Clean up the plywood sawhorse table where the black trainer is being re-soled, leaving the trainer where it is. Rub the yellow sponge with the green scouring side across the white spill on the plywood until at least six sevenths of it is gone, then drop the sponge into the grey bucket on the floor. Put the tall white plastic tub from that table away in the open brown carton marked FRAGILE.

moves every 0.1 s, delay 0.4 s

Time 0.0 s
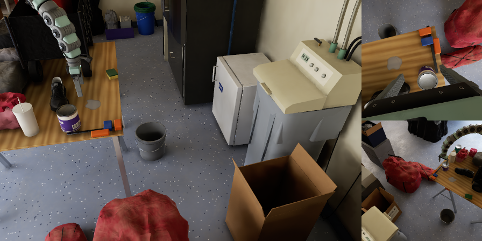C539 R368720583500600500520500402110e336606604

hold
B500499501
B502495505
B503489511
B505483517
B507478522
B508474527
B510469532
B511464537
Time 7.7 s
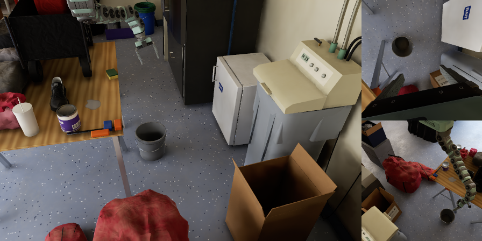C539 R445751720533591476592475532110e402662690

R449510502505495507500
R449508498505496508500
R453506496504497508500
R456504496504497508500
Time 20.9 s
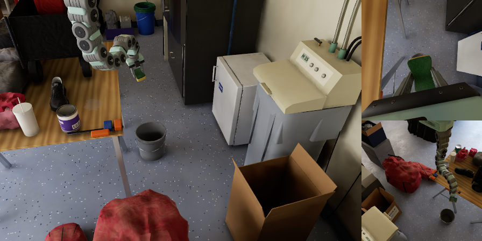C539 R435763697510596524589480542052e414695627

hold
R499500500501500500500
hold
hold
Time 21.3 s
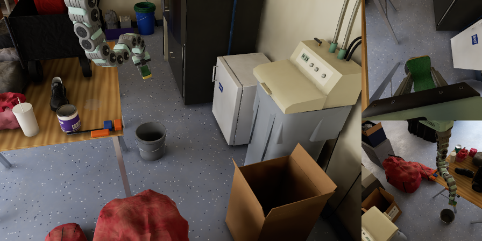C539 R441762702512596527592479533052e415694630

Re496501502
R500503500e496504502
R500509500e498509501
R500515499e500515500
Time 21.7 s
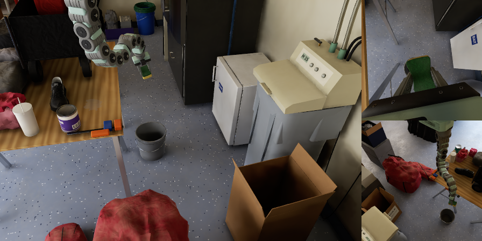C539 R441763702512595527592479532052e415694629

R499520500e500519500
R500525500e500522500
R500524500e500522500
R500521500e500521500
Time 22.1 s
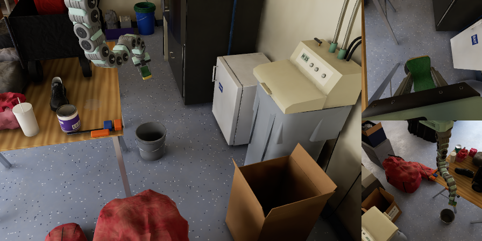C539 R441765702512595527592479532052e414698630

R500520500e500520500
R500519500e500520500
R500520500e500520500
R500519500e500520500
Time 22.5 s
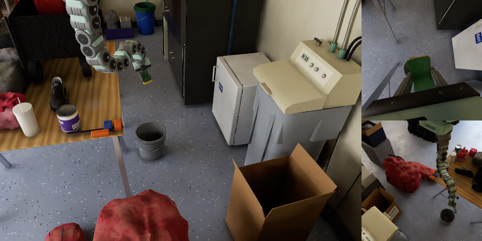C539 R441774702512595527592479532052e414705630

R500519500e500520500
R500520500e500520500
R500521500e500520501
R500520500e500520500
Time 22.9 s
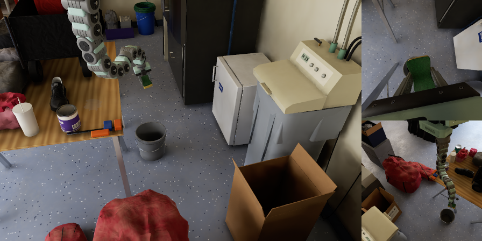C539 R441784702512595527592479532052e414716630

R500520500e500520500
R500519500e500520500
R500519500e500520500
R500519500e500520500
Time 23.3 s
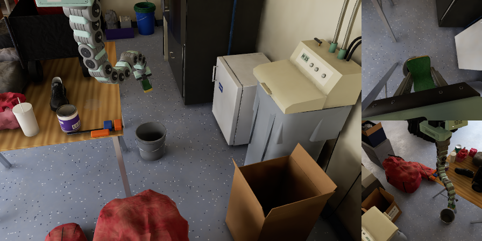C539 R441793702512595527592479532052e414724630

R500516500e500519500
R500509500e501514501
hold
R500501500
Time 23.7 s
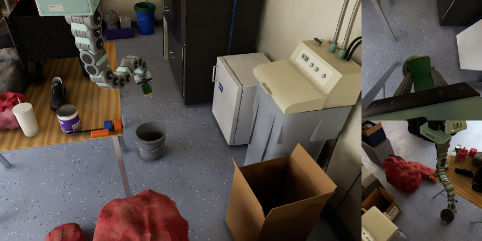C539 R441801702512595527592479532052e414733630

hold
hold
hold
R500506499
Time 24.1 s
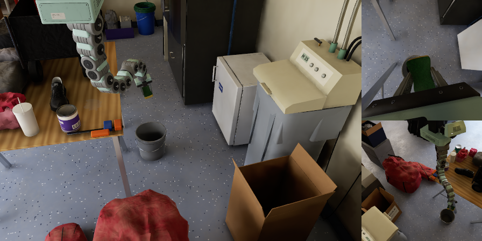C539 R441804702512595527592479532052e414736630

R500515499
R501528497
R501539496
R501547494
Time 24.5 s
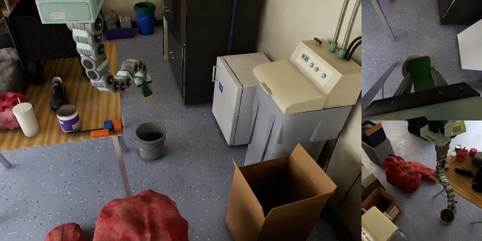C539 R441805702512595527592479532052e414737629

R501551495
R501552496
R501550496
R501547495
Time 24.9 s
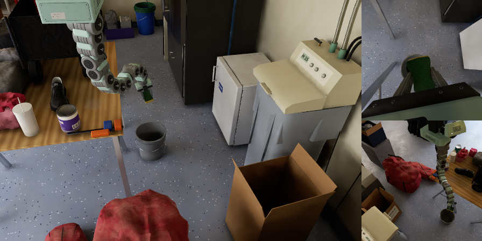C539 R442818701512596527592479532052e414741629

R501542495
R500530497
R499519498500500499528
R500510498
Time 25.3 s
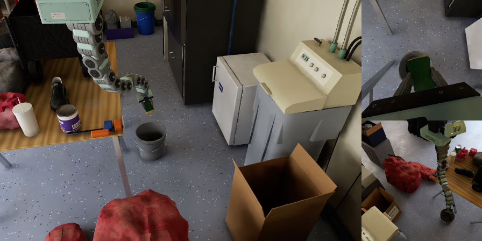C539 R442841699512596527592479532052e414746634

hold
hold
hold
hold
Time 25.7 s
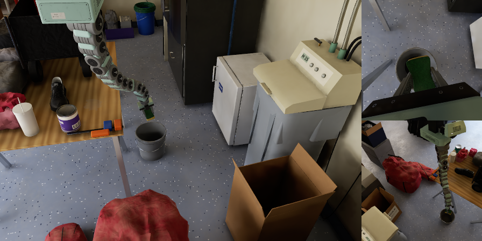C539 R442853697513595527592479532052e415746639

hold
hold
hold
hold
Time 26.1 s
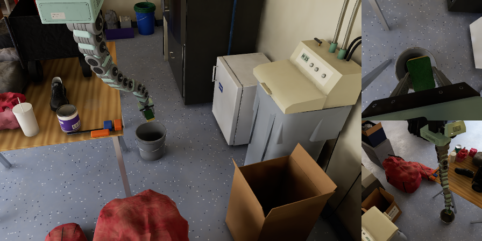C539 R442853697513595527592478532073e415746639

hold
hold
hold
hold
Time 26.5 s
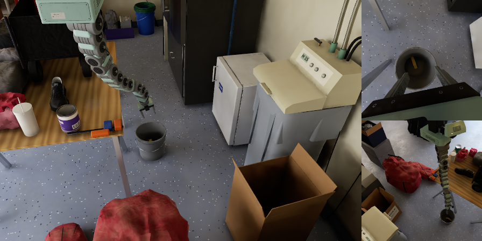C539 R442853697513595527592478532080e415746639

R500494501500503500500
R501485502501505500500
R502473504502509500500
R504461506502514501497
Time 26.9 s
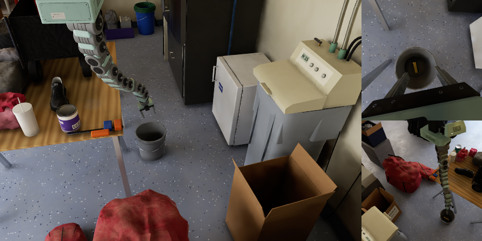C539 R442853697513595527592478532080e415746639

R504450509502518501500
R505443511503520501500
R506439512503522501500
R508437513503523500497e488484511
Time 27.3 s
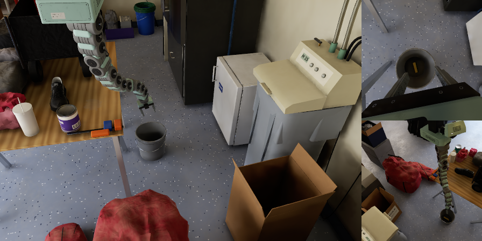C539 R443845698516595527595478522080e413746633

R509435516504523500500e488482518
R508435516504524501497
R509435516504524501500
R509435517504524500497
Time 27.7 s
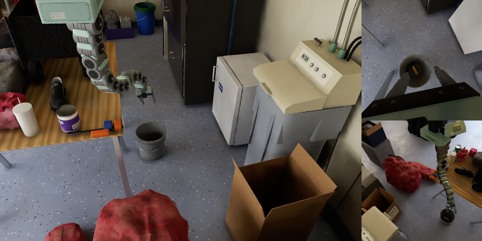C539 R445820702522594526597479492074e408741632

R509434518504525500500
R509436518503525500497
R509435520504525499500
R510435520504526499500e486460550
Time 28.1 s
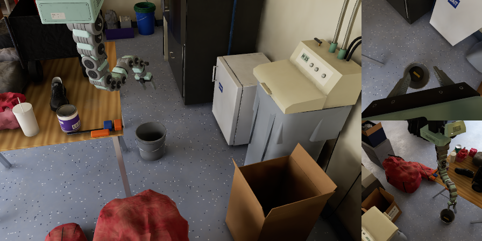C539 R448792708530592523589482459068e405731642

R509437519504527499500e478454555
R508436522504527499497e477448555
R509436522505527499500e483443552
R509438522505527498497e489440546
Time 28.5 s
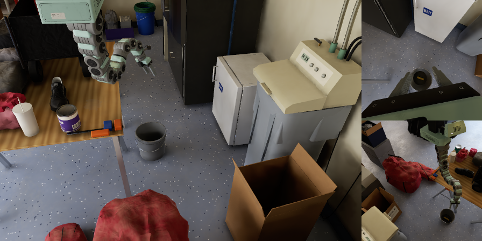C539 R452765715538591517568485429065e402717659

R508447520505524498500e497445534
R506459517504520498500e505455525
R505468514503517498500e511459516
R504475514503515499497e518459508
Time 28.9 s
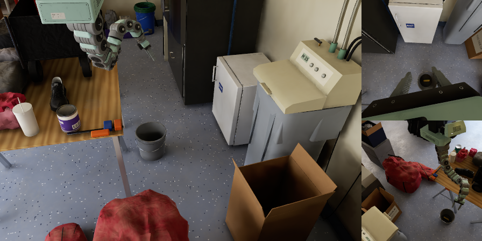C539 R455739724544590507535491407059e395694681

R505480511503511499496e521465500
R502485510504508500500e528467495
R501488509503507500500e536464493
R503488507502507500500e537463494
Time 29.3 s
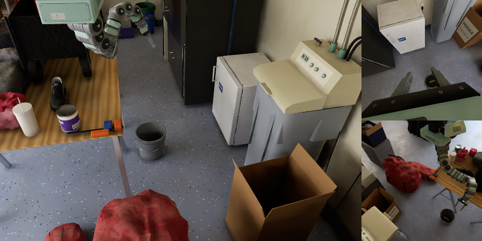C539 R458722731548587498506494400056e399675689

R503491504502507501500e531469499
R501492504502507501500e521475505
R501494503501505501500e512483505
Re505492501
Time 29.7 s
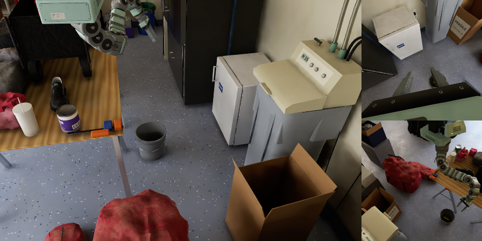C539 R459714735551586494492498400055e412660687

hold
R499501499500500501500
hold
hold
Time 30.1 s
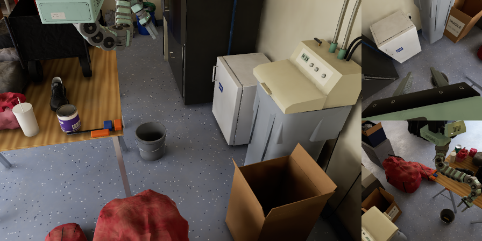C539 R460711737550586492484500401055e418653689

hold
B499502499
B497505498
B495509496
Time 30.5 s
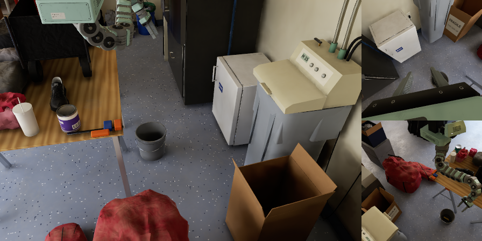C539 R460711736550586492484500401055e418653689

B493513494
B491516493
B489520492
B487523490
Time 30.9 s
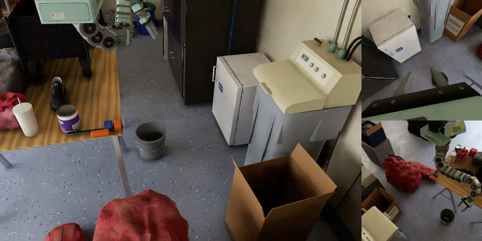C539 R460711736549587492484500401055e417653688

B485527488
B484530487
B482533486
B480536484
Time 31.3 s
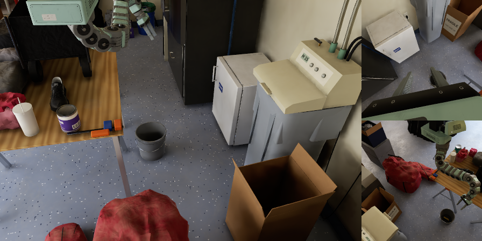C539 R456711729549587490481500402055e412653681

B479539482
B477542481
B475545481
B474547480
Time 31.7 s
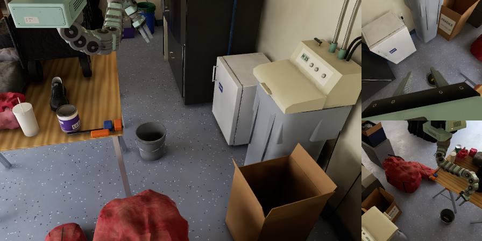C539 R449711718549587488477500403055e403653671

B473550478
B472552477
B471554476
B470556475
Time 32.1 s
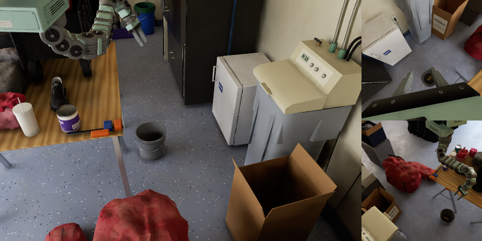C539 R440711702548587486471500404055e390653659

B469559475
B468560474
B467561473
R501500500 B467562473
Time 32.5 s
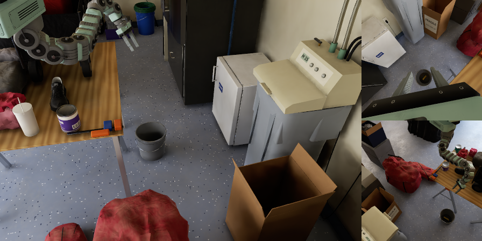C539 R427711684547587482464500407055e374653644

B466564473
B466564472
B466565471
B465565471
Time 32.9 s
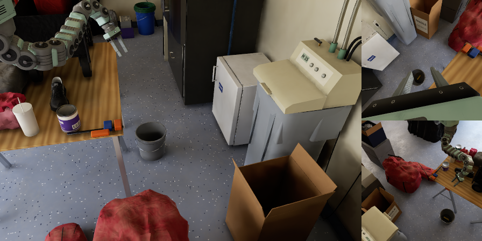C539 R410711665545587478457500410055e354653630

B465565472
B465565472
B465565472
B466565472
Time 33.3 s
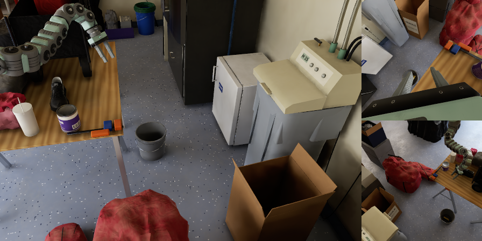C539 R391711647543587474449500414055e332653616

B466564472
B466563472
B467562473
B468561473
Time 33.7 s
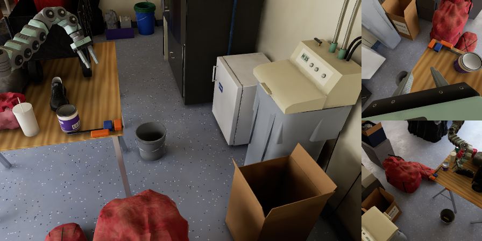C539 R370711629541587471442500419055e308653604

B468560474
B469558475
B470556476
B471554476
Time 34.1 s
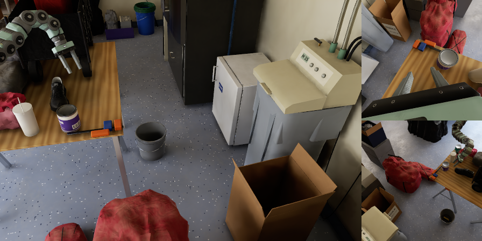C539 R348711615538587467435500424055e285653595

B472551477
B473549479
B475547480
B476544480
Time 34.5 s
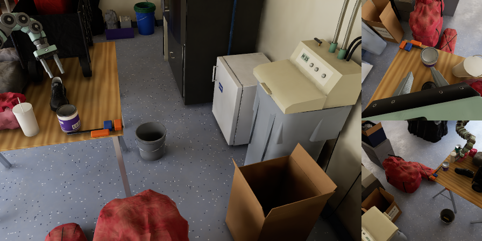C539 R330711604536587465430500429055e268653590

B478541482
B479538483
B481536484
B482532486
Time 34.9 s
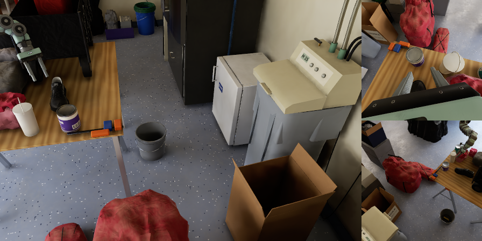C539 R309711594533587462425500434055e244653584

B484529488
B486526489
B488522490
B489518492
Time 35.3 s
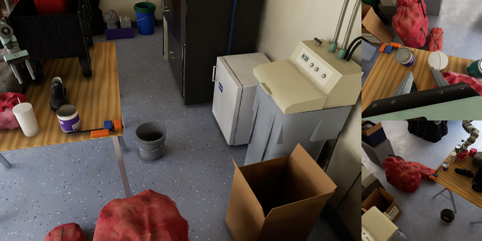C539 R296711589531587461422500438055e233653582

B491515493
B494512495
B496508497
B498504498
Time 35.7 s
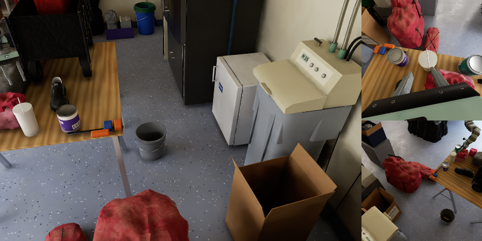C539 R285711585530587460420500441055e221653580

hold
hold
hold
hold
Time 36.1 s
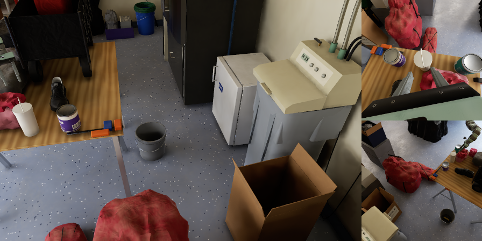C539 R281711584529587459419500442055e218653580

R503502495500501500497
R507504488500501500496
R513507477500502500500
R517510470500503500500
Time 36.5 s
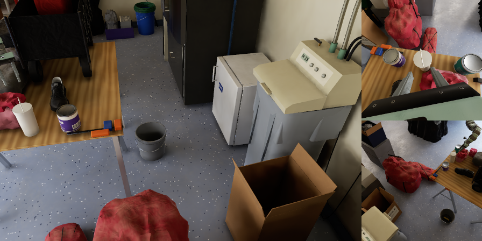C539 R281711583529587459419500442055e217653580

R518512470500503499497
R516514476500502499500
R512518482500501500497
R510519485
